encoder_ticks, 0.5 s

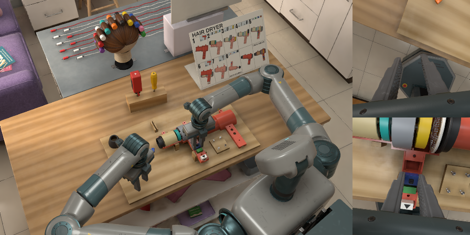R joints 82 28 -87 116 -97 93 -81, 508 -74 77, 0 0 -100, -19 -98 0, 25. L joints 93 53 -82 130 -82 97 -82, 459 247 180, 0 0 -100, 34 -94 0, 38. Torso joints 663. Base. Camera -149 546 1502, 47 -36 -80, -61 -80 0
2980,2364,1062,3371,947,3103,1130,25,3102,2656,1119,3532,1111,3152,1112,38,663,0,0,2048

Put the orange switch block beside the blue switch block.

2986,2367,1069,3371,959,3105,1127,38,3085,2618,1105,3445,1078,3144,1206,41,663,0,0,2048
